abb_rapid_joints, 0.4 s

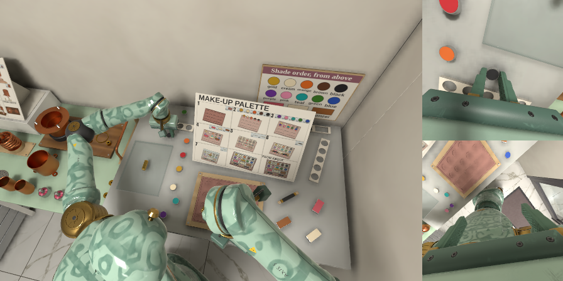R joints 151 34 -78 106 -95 143 -149, 323 -130 326, 0 0 -100, 0 -100 0, 110. L joints 113 60 -98 93 -120 108 -150, 546 363 18, 0 -1 -100, -52 85 0, 25. Torso joints 208. Base. Camera 228 -190 935, 38 35 -86, 62 -78 -5
T_ROB_R: MoveAbsJ [151.5,33.6,-77.6,106.1,-94.6,143.4,-149.3], vmax, fine, tool0;
T_ROB_R: g_MoveTo 110.0;
T_ROB_L: MoveAbsJ [112.8,60.0,-97.7,93.4,-120.3,108.5,-150.3], vmax, fine, tool0;
T_ROB_L: g_MoveTo 24.7;
Set_torso [207.9];
Set_base [0.0,0.0,0.0];

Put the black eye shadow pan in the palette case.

T_ROB_L: MoveAbsJ [114.6,59.8,-97.8,93.4,-120.3,110.5,-151.2], vmax, fine, tool0;
T_ROB_L: g_MoveTo 14.5;
Set_base [0.3,-0.1,0.0];
